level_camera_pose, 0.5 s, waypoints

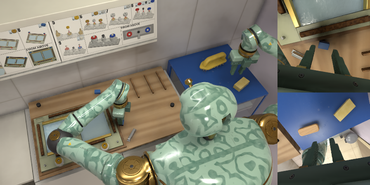R 452 878 764, 0 100 0, 99 0 11, 28. L -71 1027 608, 0 100 0, 11 0 99, 41. Base. Camera 1938, 1 81 59, 100 -1 0
R613720441500600500599500511028 L482757402500600500511500599041 B500500500

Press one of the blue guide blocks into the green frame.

L482757402500600500511500599034
